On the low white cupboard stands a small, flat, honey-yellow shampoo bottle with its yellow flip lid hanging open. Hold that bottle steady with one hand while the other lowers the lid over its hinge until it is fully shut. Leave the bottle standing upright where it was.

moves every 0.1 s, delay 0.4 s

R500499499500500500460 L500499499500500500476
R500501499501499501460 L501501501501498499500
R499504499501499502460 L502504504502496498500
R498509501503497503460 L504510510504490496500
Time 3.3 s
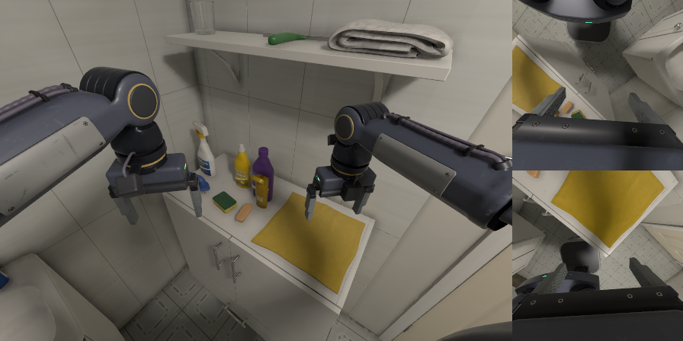C537 R544601336500600500599500515110e574541264 L456584320500600500401500485110e424539250

R497514505505495505460 L506517517507485494500
R496518510507493508460 L509523525509479491500
R494518516508492509460 L511526529510476488500
R493516521510491510460 L512528532510473486500
R492513523510492509460 L512527532509473485500
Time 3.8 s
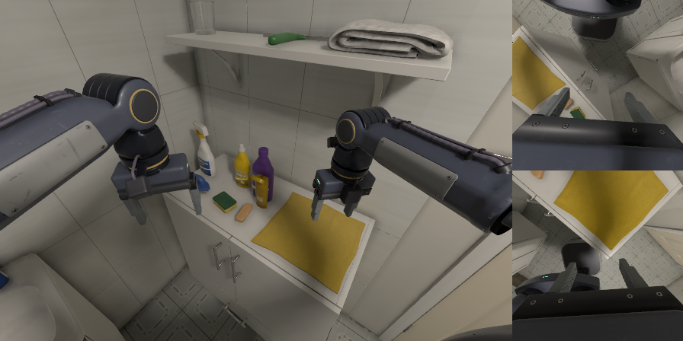C537 R544603337497600503598503518070e574541263 L457587323504600504403504476089e424539250

R491511524510492509473 L513527532509474483500
R490510525510491509500 L513527534508474482500
R490508526511492509500 L513526533507475481500
R490506526511492509500 L513525532506476480500
R489506526512492509500 L514526533505476478500
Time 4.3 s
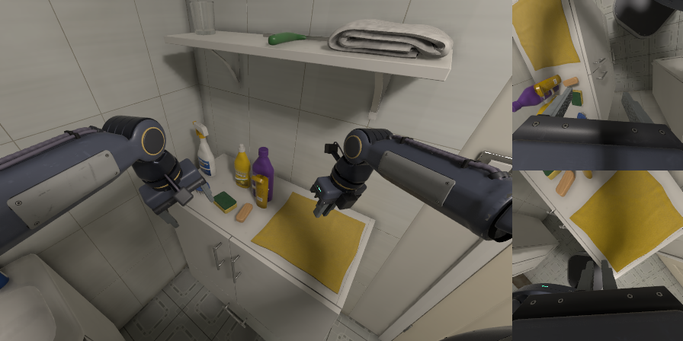C537 R541611346481597514594513532013e574541263 L462599337517596522422527443086e424539251

R490505526512492508500 L514525533504477478500
R489505526512492508500 L514524533503478477500
R489504526512493507500 L515524533503479475500
R489504526513493507500 L516524533502481474500
R489503525513493507500 L515523533501482474500
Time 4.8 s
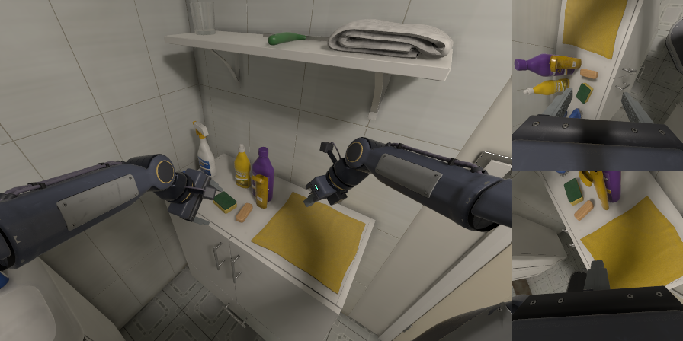C537 R535616361462588529584520550000e575542270 L469614356535582545472555421086e426540258

R489504525513494507500 L515522532500483474500
R489503524513494507500 L515520531500485475500
R489503522512495506500 L515518529500487475500
R488503523513495506500 L517517531499487472500
R487504524514495506500 L518516533499487470500
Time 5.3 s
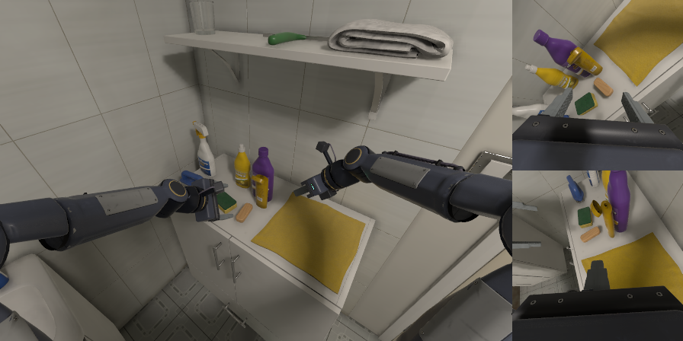C537 R530619375447574541574518565000e577545279 L477627374548562561526557422086e423546275

R487505524514495506500 L519513534499489469500
R488505522514495506500 L518512533499490470500
R489505520513496505500 L517510530498492472500
R491503516510497504500 L515507524499494477500
R493502510507498503500 L511504516499496484500
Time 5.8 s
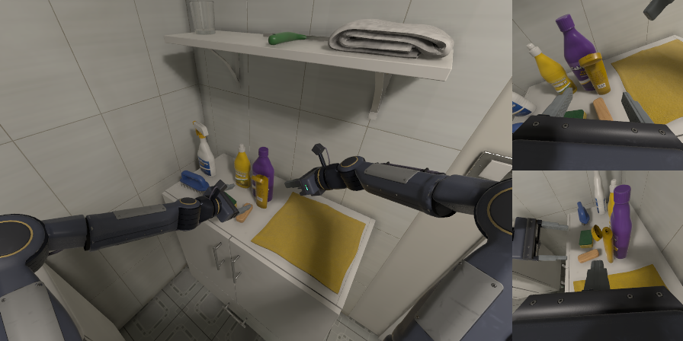C537 R525621386436559549567511574000e582552290 L486636388556542571562536430086e398580299

R496501505505499502500 L507503509500498490500
hold
hold
hold
hold
